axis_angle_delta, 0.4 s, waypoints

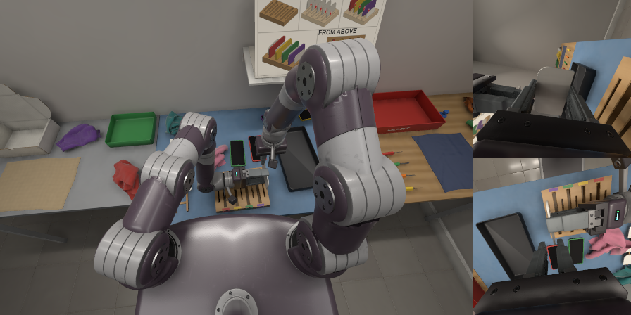R 375 -134 1005, 0 0 -100, -7 100 0, 22. L 337 -127 944, 6 -100 0, 1 0 -100, 59. Base. Head -3 60. Camera 9 -5 1672, 49 -2 -87, -5 -100 0

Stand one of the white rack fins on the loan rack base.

right position: 0.0 0.0 0.0
left position: 0.1 -0.8 0.0; rotation: 0.11 -0.44 0.89 0.2; gripper: 4.8
base: 0.0 0.0 0.0
head: -0.1 -0.1
